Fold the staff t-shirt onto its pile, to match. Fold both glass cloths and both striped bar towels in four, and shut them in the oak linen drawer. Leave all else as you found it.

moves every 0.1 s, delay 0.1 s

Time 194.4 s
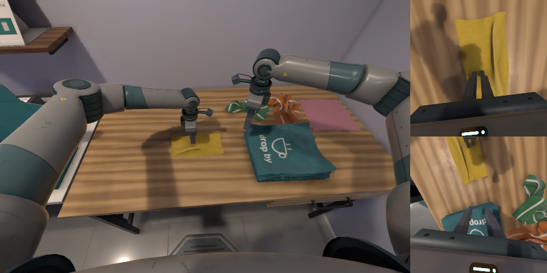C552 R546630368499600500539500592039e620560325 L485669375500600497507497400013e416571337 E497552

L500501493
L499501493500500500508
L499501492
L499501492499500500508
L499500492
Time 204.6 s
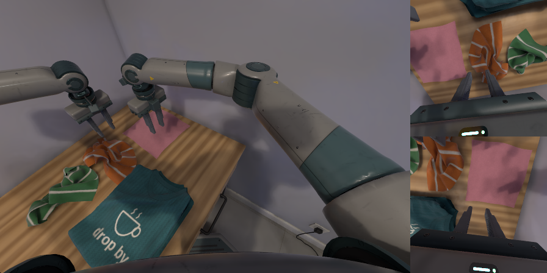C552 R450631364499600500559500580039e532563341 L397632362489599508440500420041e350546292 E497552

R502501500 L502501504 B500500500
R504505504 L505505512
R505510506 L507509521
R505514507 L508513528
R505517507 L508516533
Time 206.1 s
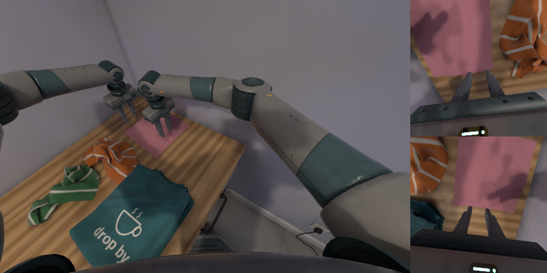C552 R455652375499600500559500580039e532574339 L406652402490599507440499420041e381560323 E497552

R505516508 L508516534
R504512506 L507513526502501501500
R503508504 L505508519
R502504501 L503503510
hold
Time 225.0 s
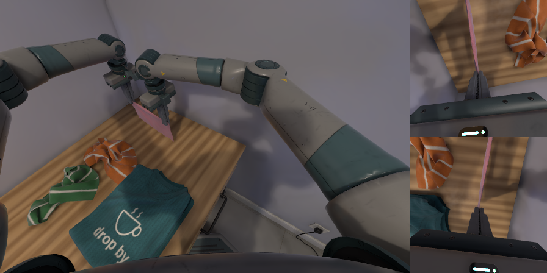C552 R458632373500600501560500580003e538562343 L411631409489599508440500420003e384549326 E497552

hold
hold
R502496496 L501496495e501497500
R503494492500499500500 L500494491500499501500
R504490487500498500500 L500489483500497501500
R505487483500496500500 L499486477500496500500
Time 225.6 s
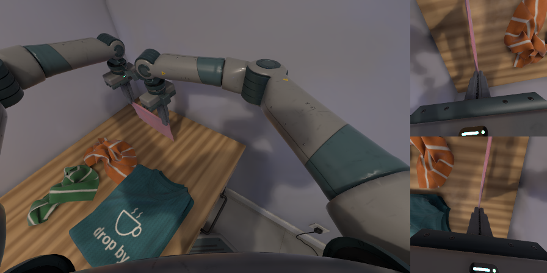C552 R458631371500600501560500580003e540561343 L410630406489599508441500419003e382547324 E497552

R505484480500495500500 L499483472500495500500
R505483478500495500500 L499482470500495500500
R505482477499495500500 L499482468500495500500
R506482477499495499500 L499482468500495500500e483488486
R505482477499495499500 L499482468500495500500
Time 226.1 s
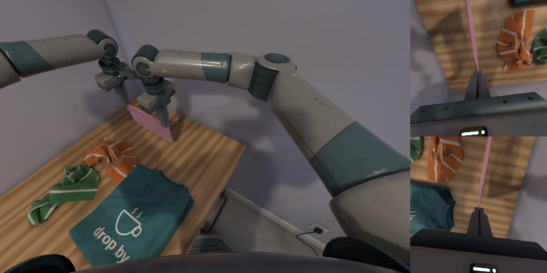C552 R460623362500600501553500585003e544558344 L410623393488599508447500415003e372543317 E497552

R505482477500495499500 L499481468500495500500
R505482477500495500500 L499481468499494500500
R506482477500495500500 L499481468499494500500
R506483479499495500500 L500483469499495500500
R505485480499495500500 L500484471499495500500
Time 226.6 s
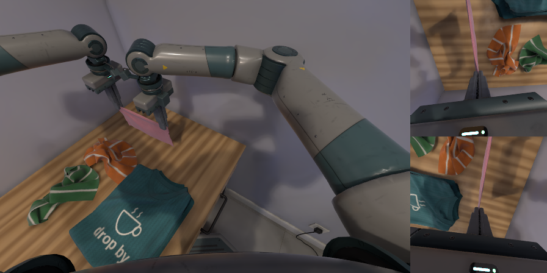C552 R462616353500600501547499588003e547554345 L409616380488599507454500411003e364538309 E497552

R503488484499496500500 L500487478
R502491488 L500490484500497501500
R502495493 L501494491
R502497496500499499500
L501498498
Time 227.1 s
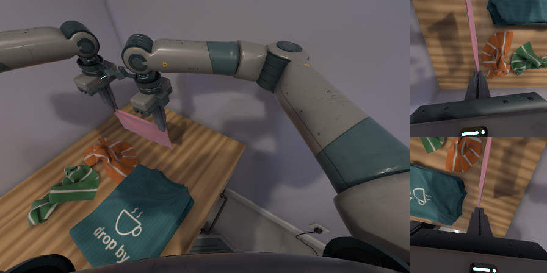C552 R462613348500600501543500590003e547552345 L409612374487599506458500409003e361537306 E497552

hold
hold
L501498499500500500500
B498501503
L501499499 B493504511
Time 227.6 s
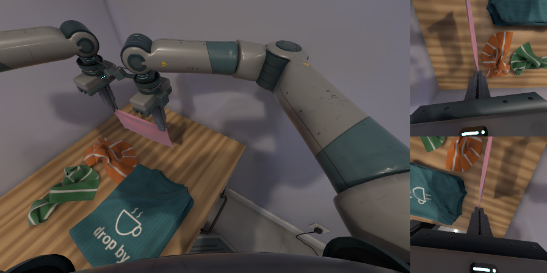C552 R462613348500600501543499590003e547552345 L408612374487599506458500409003e361537305 E497552

R501499498 B486508521
R499498496500500500500 L498498496 B478512532
B472515542
B466518550
B460521558
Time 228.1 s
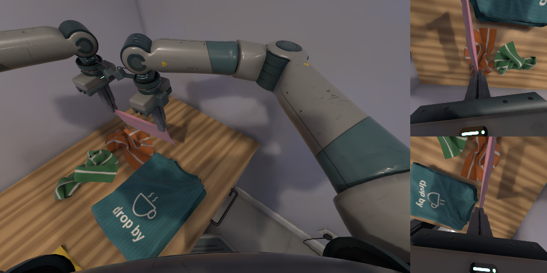C552 R462612347500600500543500590003e547552344 L408612373487599506458500409003e361537305 E497552

B455523565
B452524571
B449526575
B447527579
B445527581
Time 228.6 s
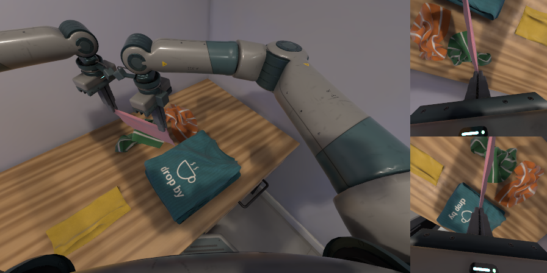C552 R462613348500600500543500590003e547552344 L409612373488599506458500409003e361537305 E497552

B445527581
B445527580
R503499499 B447526577
B450525573
B454523569
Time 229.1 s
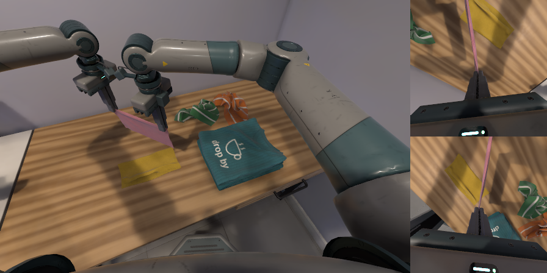C552 R463613348500600500543500590003e548552345 L409612374488599506458500409003e362537306 E497552

B458521563
B463519555
B469517546
B475514537
B482510528
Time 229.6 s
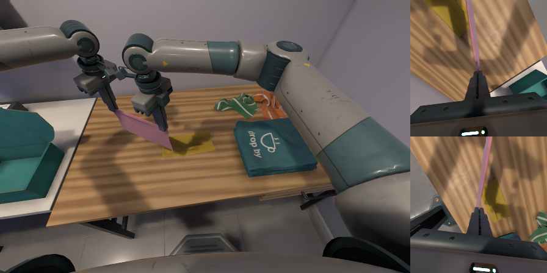C551 R463613349500600501543499590003e548552346 L409612374488599506458500409003e362537307 E497552

B489506518
hold
hold
hold
hold
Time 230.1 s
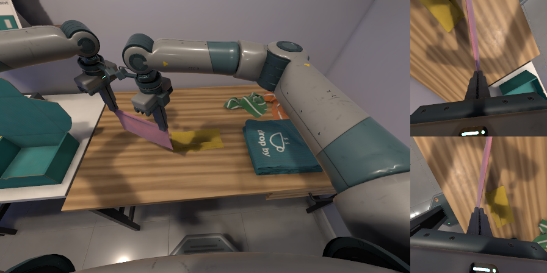C552 R462613348500600500543500590003e547552345 L409612374487599506458500409003e361537306 E497552

hold
hold
hold
hold
hold
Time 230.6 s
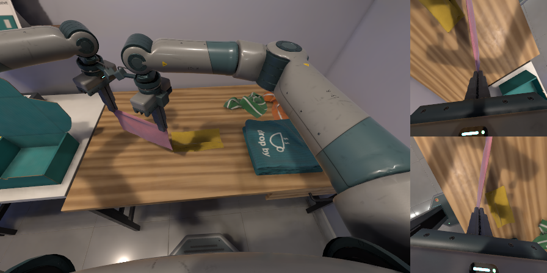C552 R462613348500600500543500590003e547552345 L409612374488599506458500409003e361537306 E497552

R501499499
R501499498 L501499498
R504499496500499500500 L503499495500499500500
R509501495500498500500 L507500491500498500500
R517502492500496500500 L513502485500496500500
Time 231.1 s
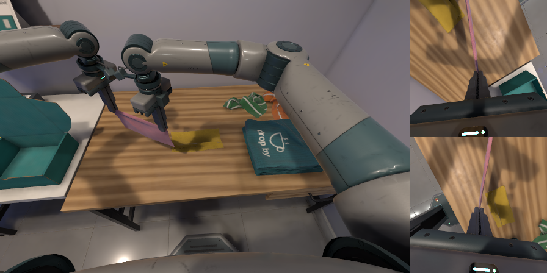C552 R463613347500600500542500591003e548552345 L409612373488599506459500409003e361537306 E497552

R524504490500494500500 L519504479500494500500
R529505488500493500500 L523505474500493500500
R531506486500492500500 L525505471500492500500
R532506485499492500500 L526506470500492500500
R532506485499492499500 L527506469500492500500
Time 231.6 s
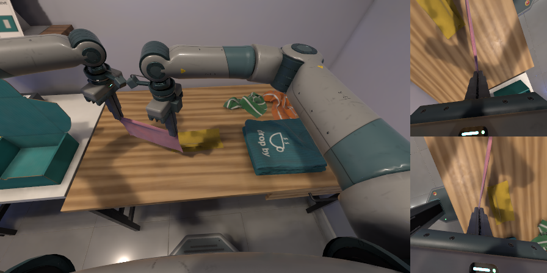C552 R474615343499600501532500595003e559554346 L418615362487599505468501405003e361538306 E497552

R532506486499492499500 L527507469500492500500e508500508
R531506486500491499500 L527506469499492500500
R531506486500492500500 L527506470499491500500
R531506486500492500500 L528506470499491500500
R531506487499492499500 L528506469500492500500
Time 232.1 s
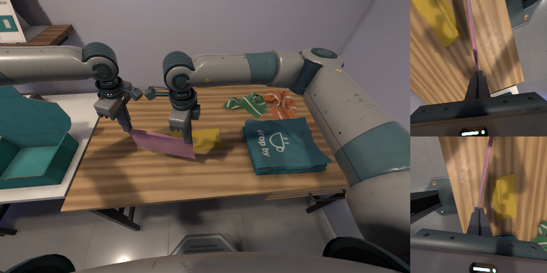C552 R488618337499600501520499598003e572557345 L430618349486599503481501402003e364538309 E497552

R530507486499492499500 L528507469500492500500
R529508485499493499500 L527508470500493500500
R528510484500494500500 L527510471499494500500
R528511483500494500500 L527511471499494500500
R528512482500494500500 L527512471499494500500e519505517
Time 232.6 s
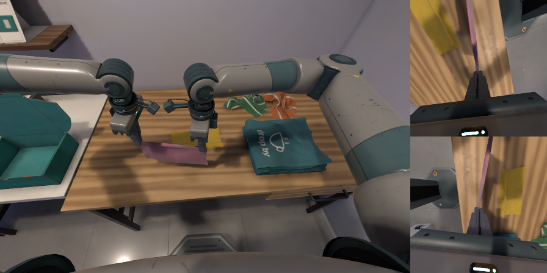C552 R500623330500600500509500600003e584560342 L441622336486599502491501400003e370540315 E497552

R527512482500494499500 L527512471500494500500
R527512482500495499500 L527512471500495500500
R527511482499495499500 L527512471499495500500
R527512482499495500500 L526512471499495499500
R527512483500495500500 L526511472500495499500
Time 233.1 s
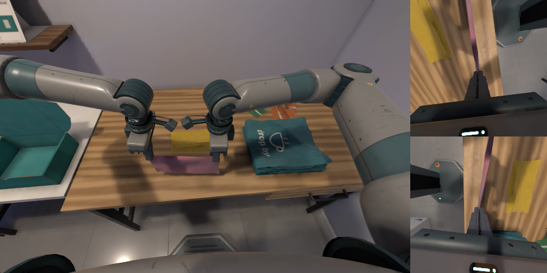C552 R511628323500600500501500600003e594564339 L452628324486599501500501400003e379543323 E497552

R526512483500495500500 L526511472500495500500
R524511483500495500500 L526511473500495500500
R523510485500495500500 L524510475499495500500
R518508487500496500500 L519508479499496500500
R513505491500497499500 L513505485500497500500
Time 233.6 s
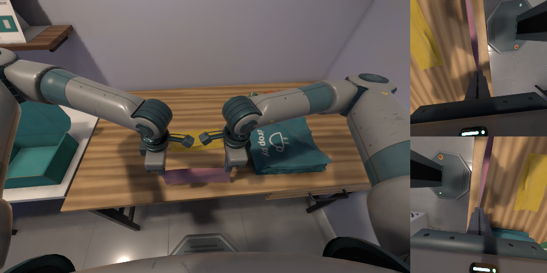C552 R522633316500600501493499600003e604568334 L463632313486599499507500400003e391548330 E497552

R507503494 L507503491
hold
hold
R500499499500500500500
hold
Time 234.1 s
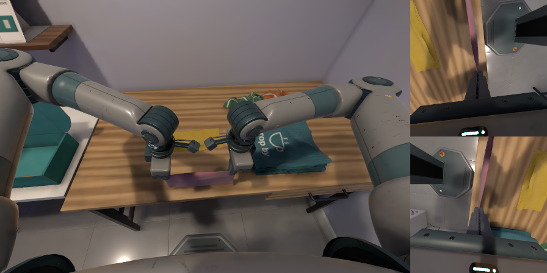C552 R524634315500600500492500600003e605568333 L465633311486599499509501400003e394550332 E497552

hold
hold
R499499499
R498499499 L499500499
Re500497501
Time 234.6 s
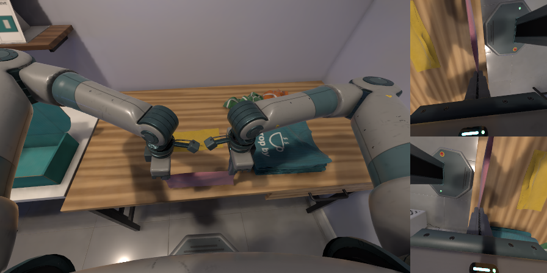C552 R523634315500600500492500600003e605568333 L465633311486599499509501400003e394550331 E497552

hold
hold
hold
hold
hold
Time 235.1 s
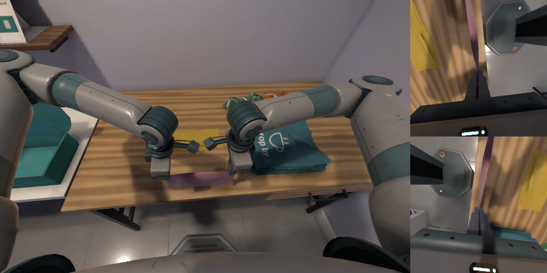C552 R523634315500600500492500600003e605568334 L464634311486599499509501400003e394550331 E497552

R500502501 L499501501499500500500
R500504504499500500500 L499504504498500500500
R499509508497500500500 L498508508497500500500
R499512512496500500500 L498512512496500499500
R499515515495500500500 L498515515495500499500
R499516516494500500500 L497516516494499499500
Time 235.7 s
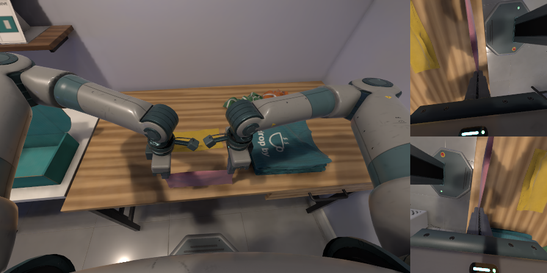C552 R523638318500600497492503600003e606570333 L464637314486599495508496400003e391553330 E497552

R499517516493500499500 L497517516493500499500
R500517516492500499500 L498517516492500499500
R499518516491500499500 L498518516491500499500
R499518517490500500500 L498518516491500499500
R499518517490500499500 L498518517491500499500
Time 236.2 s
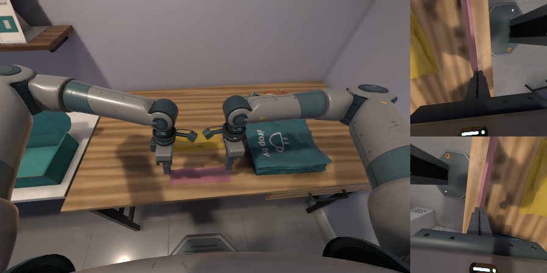C552 R522646326501599484492516598003e606574332 L463645322488598482509483402003e390558329 E497552

R499518516490500499500 L498518516490500499500
R499517516490500499500 L498518516490500499500e509512503
R499517517490500499500 L498517516490500499500
R499516517489500499500 L499516517489500499500
R498516517488500499500 L498516517488500499500
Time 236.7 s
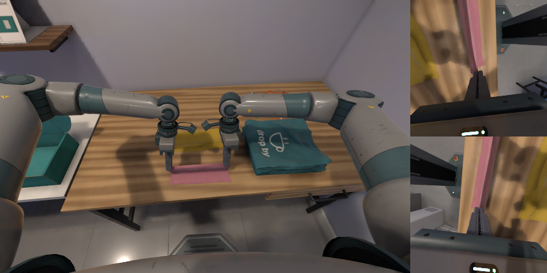C552 R522654334502595467492533594003e601579333 L463654329489594467508468406003e393564330 E497552

R498515517487500499500 L498516517486500499500
R499515517486500499500 L498515517486500499500
R499515517485500498500 L498515518485500499500
R499514517485500498500 L498514518486500499500
R499513517486499498500 L498513516486500499500
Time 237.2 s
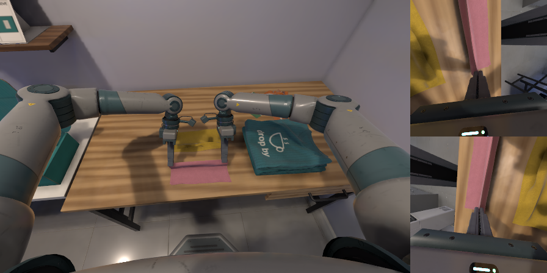C552 R521661342503585447493553585003e589585335 L462661338491584446508447416003e402574332 E497552

R499512515488499499500 L498511515488500499500
R499509511491500499500 L499509511490500499500
R500506507494500499500 L500506507493500500500
L500503503
R501500501
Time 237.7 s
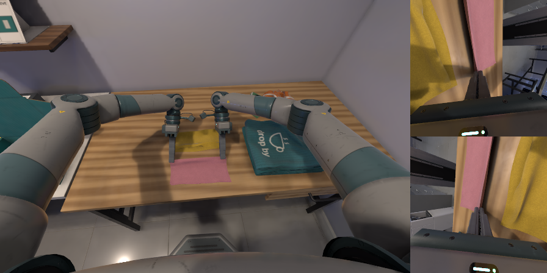C552 R521666347504575434494566575003e577589336 L462665343492574433507433426003e412581333 E497552

hold
R500499500500500500500
hold
hold
hold
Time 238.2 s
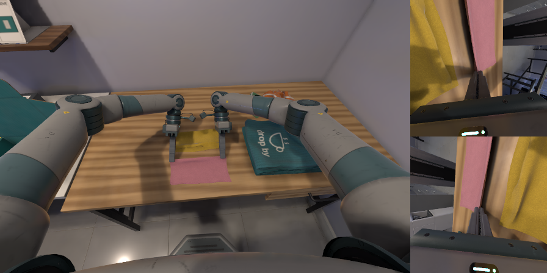C552 R521666348504575434494567574003e577589337 L462666344492574433507433426003e413581333 E497552

R500498500500500500509 L499498501500501500509
R500497502500500500517 L499498503500501500517
R500497504 L499497504
R500497505 L500497505
R500495507 L500495507
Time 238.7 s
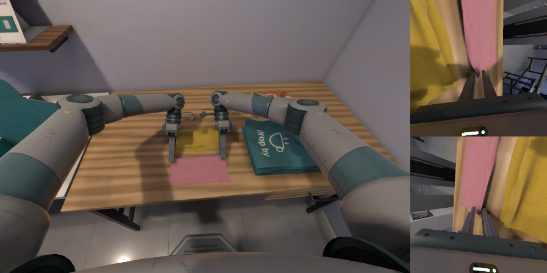C552 R521666349504574433494567574020e576589337 L461665345491574433507433426020e414580334 E497552

R499492510 L500492510
R499487516 L499487515
R499482519501500500503 L499482519501500500503
R499478516505500500500 L499479516505500500500e503483506
R500477508509500500507 L499476509509500501504e488475503
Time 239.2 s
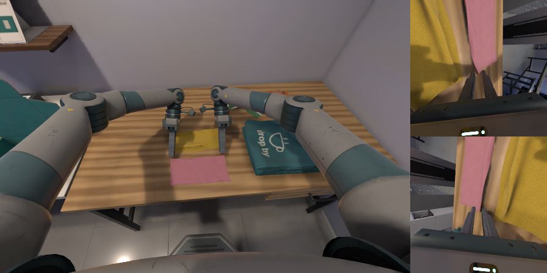C552 R521661356504575434494566574023e572585339 L461660351491574433507434426023e417577335 E497552

R501475502513500501500 L499475502513500501500
R500474499515500501504 L500474499515500502504
R500474499517500502500 L500475499516500501500
R500475499517500502504 L500475499517500501504
R500475499517500502500e527477498 L500475499517499501500
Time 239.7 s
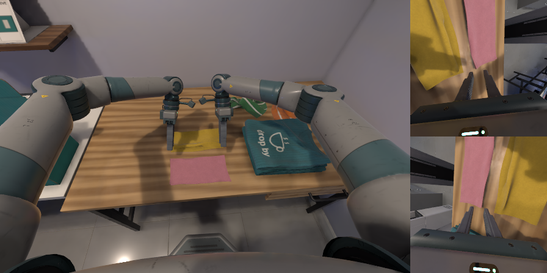C552 R521650357504587452493549587035e587575339 L461650353490586450508451413035e404563334 E497552

R500475498516500502504e523478498 L501475498517499501504
R500476498516500502500e520479498 L501476499516500501500
R500478498514500501500 L500478499514500501500
R500482499511500501500 L500482499511500501500
R500487500508500501500 L500487499508500501500
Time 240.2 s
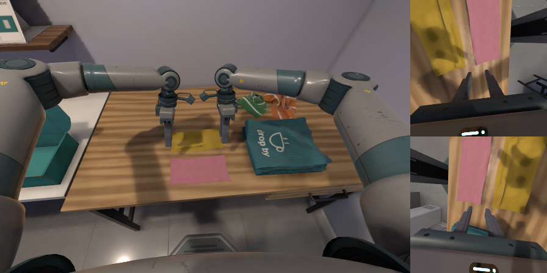C552 R521640357502597474492526596039e596566338 L461639353488596473508474404039e396553332 E497552

R500493499 L500492499
R500496499
hold
hold
hold
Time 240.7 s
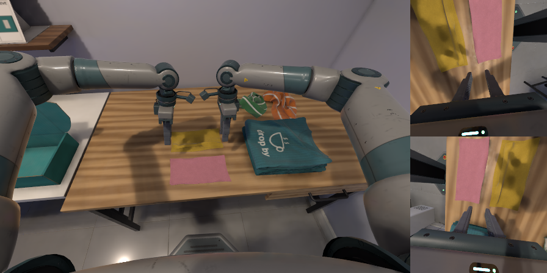C552 R521638357501598479492521598039e598564337 L461637353488597478509479403039e395551332 E497552

hold
B499499493
B496497481
B494495468
B491492456
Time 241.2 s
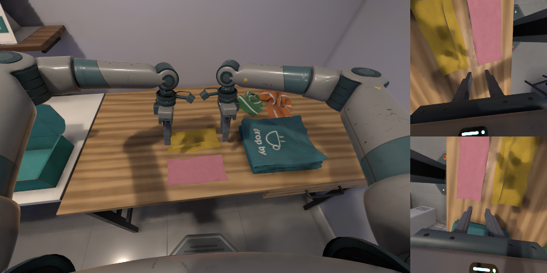C552 R521638357502598479492521597039e598564337 L461637353488597478508479403039e396551331 E497552

B489490444
B487489435
B486489430
B486489426
B486488425
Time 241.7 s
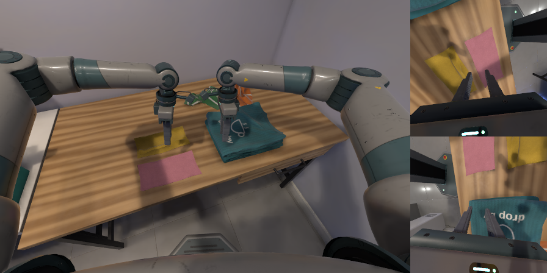C552 R521637357501598479492521597039e597564337 L461637353488597478509479403039e395551331 E497552

B486488426
B486489431
B487490437
B489491446
B492493458
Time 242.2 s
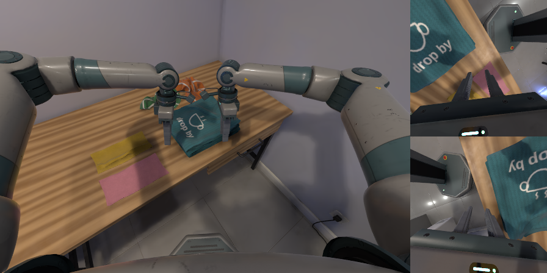C552 R520637357501598479492521597039e597564337 L461637353487597478509479403039e394551332 E497552

B495495471
B497498484
hold
hold
hold
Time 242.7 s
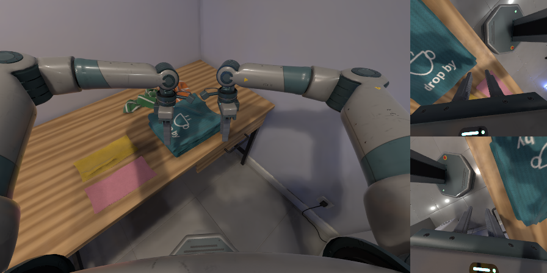C552 R521638357501598479492521597039e598565337 L461637353488597478509479403039e395551332 E497552

hold
hold
R506500500502499501500 L498498498501500500500
R512501501504497502500 L494497498502501499503
R521503503507494503500 L488496497503502498500
